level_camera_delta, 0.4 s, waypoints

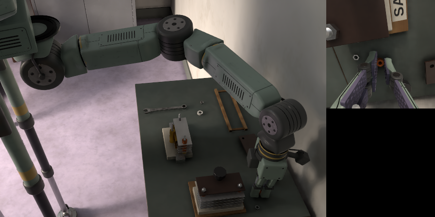R 236 726 476, 0 100 0, 5 0 100, 12. Base. Camera 1528, -1 69 73, 100 1 0

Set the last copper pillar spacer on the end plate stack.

R487428514500500500497 B500500500
